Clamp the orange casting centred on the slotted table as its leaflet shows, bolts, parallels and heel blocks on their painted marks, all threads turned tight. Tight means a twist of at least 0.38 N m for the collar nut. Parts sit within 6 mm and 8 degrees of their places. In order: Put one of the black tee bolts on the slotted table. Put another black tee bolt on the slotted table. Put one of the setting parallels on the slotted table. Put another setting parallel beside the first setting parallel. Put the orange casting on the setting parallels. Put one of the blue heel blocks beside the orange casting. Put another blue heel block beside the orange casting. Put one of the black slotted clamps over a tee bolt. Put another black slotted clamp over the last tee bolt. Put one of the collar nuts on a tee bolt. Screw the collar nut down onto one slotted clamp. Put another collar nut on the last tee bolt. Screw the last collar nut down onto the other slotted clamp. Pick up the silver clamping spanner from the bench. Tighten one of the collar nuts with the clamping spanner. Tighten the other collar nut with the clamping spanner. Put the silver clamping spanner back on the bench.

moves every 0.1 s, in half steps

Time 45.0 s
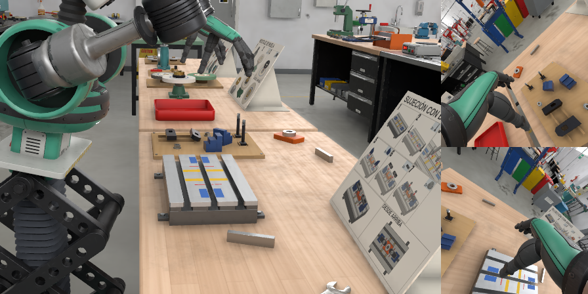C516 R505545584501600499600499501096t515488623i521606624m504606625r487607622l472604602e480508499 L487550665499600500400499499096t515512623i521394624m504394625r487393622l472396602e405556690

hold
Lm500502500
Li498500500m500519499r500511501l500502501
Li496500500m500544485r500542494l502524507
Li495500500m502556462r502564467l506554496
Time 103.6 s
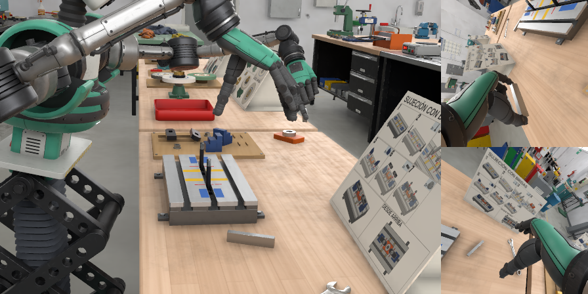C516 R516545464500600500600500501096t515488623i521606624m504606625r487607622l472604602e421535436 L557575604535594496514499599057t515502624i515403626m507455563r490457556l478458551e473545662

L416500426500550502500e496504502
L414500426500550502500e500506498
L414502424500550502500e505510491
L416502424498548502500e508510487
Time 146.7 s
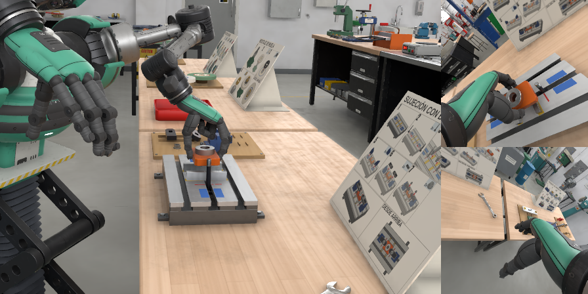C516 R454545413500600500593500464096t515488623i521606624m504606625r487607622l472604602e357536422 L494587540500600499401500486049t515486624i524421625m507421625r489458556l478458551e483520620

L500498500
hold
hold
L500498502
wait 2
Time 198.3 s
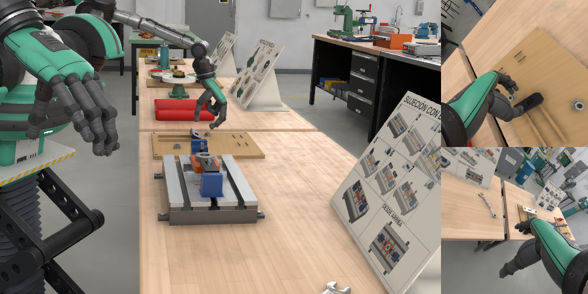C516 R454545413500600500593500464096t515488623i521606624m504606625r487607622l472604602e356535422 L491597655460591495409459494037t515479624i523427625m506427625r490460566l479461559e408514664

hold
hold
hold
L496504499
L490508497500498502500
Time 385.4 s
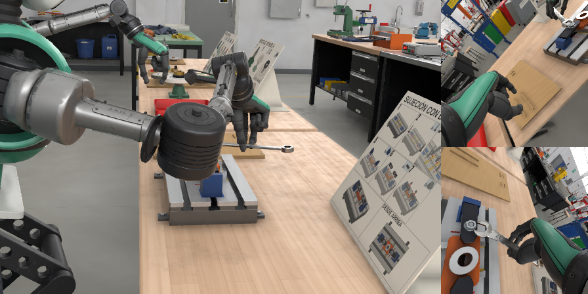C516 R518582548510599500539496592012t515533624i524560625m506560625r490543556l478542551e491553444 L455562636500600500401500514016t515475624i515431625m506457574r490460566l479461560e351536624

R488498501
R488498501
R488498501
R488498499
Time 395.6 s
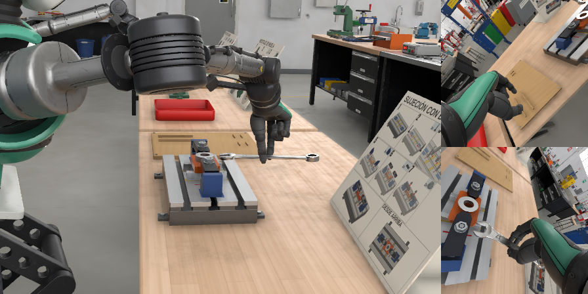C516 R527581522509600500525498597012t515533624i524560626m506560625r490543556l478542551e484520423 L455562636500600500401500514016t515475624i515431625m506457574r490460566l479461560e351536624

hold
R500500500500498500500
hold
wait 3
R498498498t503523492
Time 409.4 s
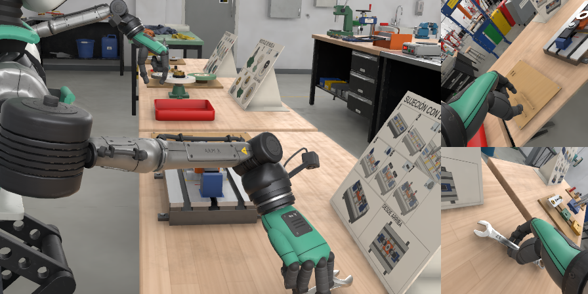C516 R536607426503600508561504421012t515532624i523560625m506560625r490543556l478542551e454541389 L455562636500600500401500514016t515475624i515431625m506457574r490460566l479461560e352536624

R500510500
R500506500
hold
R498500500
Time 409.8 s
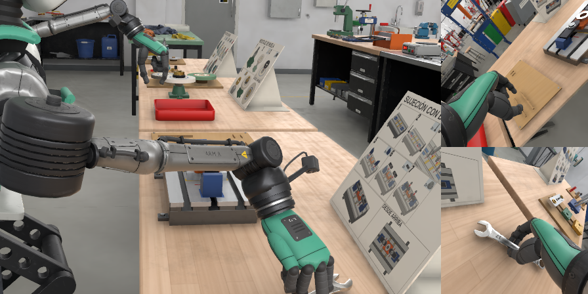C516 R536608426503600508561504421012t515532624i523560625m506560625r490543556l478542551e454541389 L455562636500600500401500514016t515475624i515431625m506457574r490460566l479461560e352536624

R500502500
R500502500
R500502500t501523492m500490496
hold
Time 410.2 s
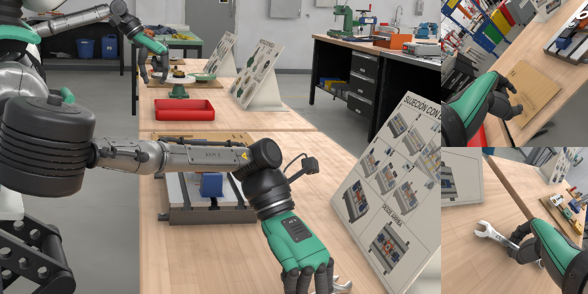C516 R536608426503600507561504421012t515532624i523560625m506559625r490543556l478542551e455541389 L455562636500600500401500514016t515475624i515431625m506457574r490460566l479461560e352536624

R498502500
R500498500
hold
hold
hold
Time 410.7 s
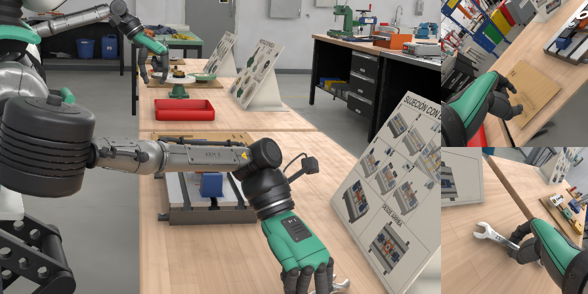C516 R536608426503600507561504421012t514532624i523559625m506560625r490543556l478542551e454541389 L455562636500600500401500514016t515475624i515431625m506457574r490460566l479461560e352536624

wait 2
R500500500t501512497i499494498m500495498
Rt501500500i500499500m500499500
Rt500499500i500501500m500501500
Rt500499500i500502500m500502500
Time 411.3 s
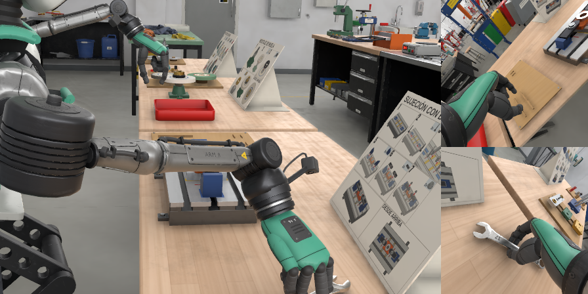C516 R536608426503600507561504421015t515530625i523560626m507560626r490543556l478542551e455541389 L455562636500600500401500514016t515475624i515431625m506457574r490460566l479461560e352536624

Rt500499499i500503500m500503500
Rt500498499i500503500m500504500
Rt500494500i500508500m500510500r500499502l500499503
Rm500510500r500498506
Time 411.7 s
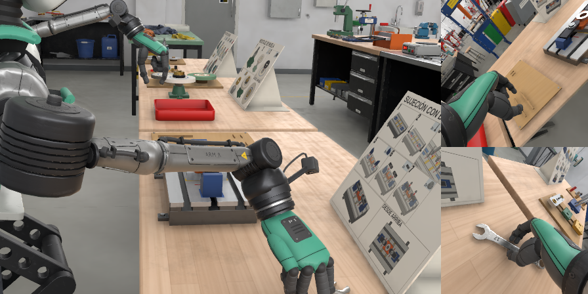C516 R536608426503600508561504421025t514526624i523566625m507566625r490542557l478541552e455541389 L455562636500600500401500514016t515475624i515431625m506457574r490460566l479461560e352536624

Rm500509500l501498506
Rt501499500i501502500m499506500r500499503l500499503
Rr500500502l500500503
Rm500502500r500500502l500500502
R500496500m500500501
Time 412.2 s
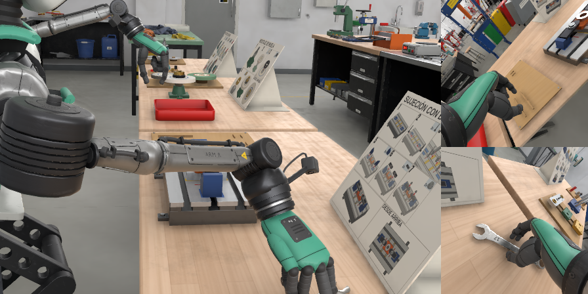C516 R536608426503600508561504421032t515524625i524569625m506573625r490541562l478540557e454541389 L455562636500600500401500514016t515475624i515431625m506457574r490460566l479461560e352536624

R500488500m500499501r500500502
R500470500m500497500r500500502l500500501
R500450500m500496500
R500432500r500500502
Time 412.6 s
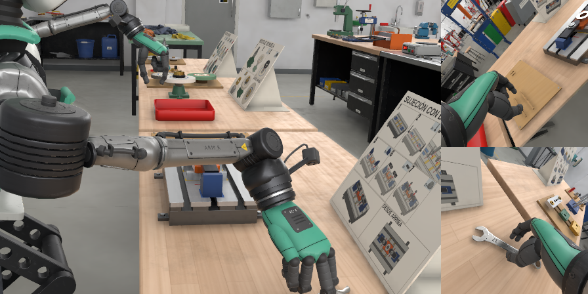C516 R536603426503600508561504421031t515524625i524569625m506571625r490541565l478540558e454541388 L455562636500600500401500514016t515475624i515431625m506457574r490460566l479461560e352536624

R498422500l501499501
R498418500
R500420500
R500430500
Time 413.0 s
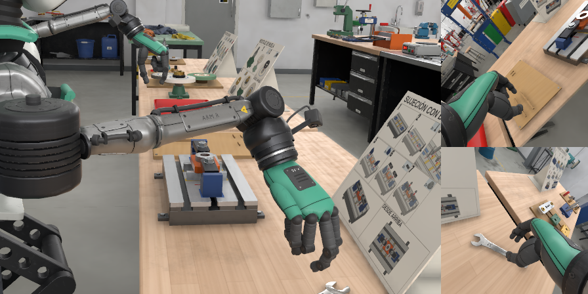C516 R536587426503600508561504421030t515524625i524569625m506569626r490540566l479539559e452541388 L455562636500600500401500514016t515475624i515431625m506457574r490460566l479461560e352536624

R500442502
R500458502
R500472500
R500484498
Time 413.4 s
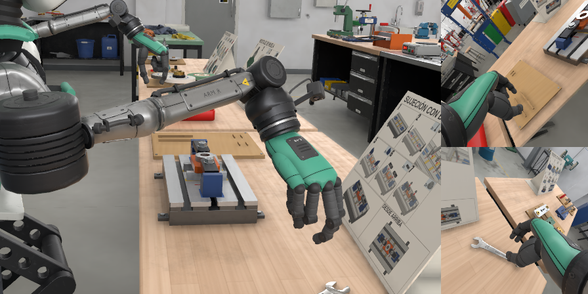C516 R536578426503600508561504421030t515524625i524569625m506569626r490540566l479539559e453540388 L455562636500600500401500514016t515475624i515431625m506457574r490460566l479461560e352536624

hold
R500498500
hold
hold
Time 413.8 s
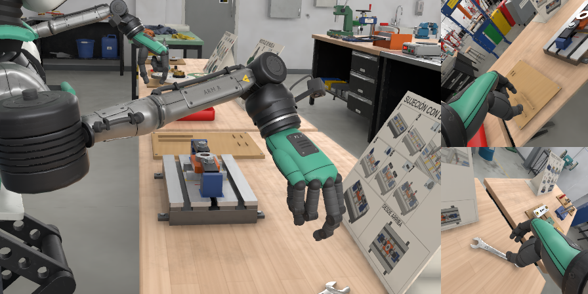C516 R536577426503600508561504421030t515524625i524569625m506569626r490540566l479539559e453540388 L455562636500600500401500514016t515475624i515431625m506457574r490460566l479461560e352536624

hold
hold
hold
hold
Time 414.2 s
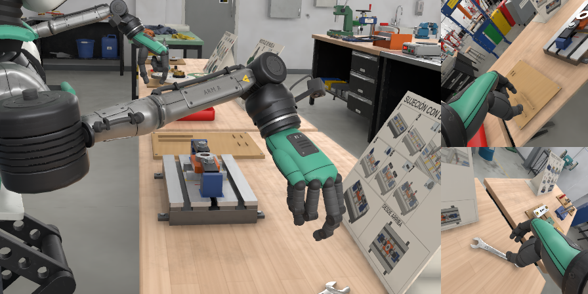C516 R536577426503600508561504421030t515524625i524569625m506569626r490540566l479539559e453540388 L455562636500600500401500514016t515475624i515431625m506457574r490460566l479461560e352536624

hold
hold
hold
hold
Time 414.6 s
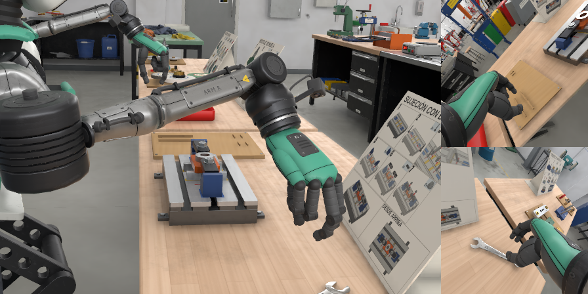C516 R536577426503600508561504421030t515524625i524569625m506569626r490540566l479539559e453540388 L455562636500600500401500514016t515475624i515431625m506457574r490460566l479461560e352536624

done
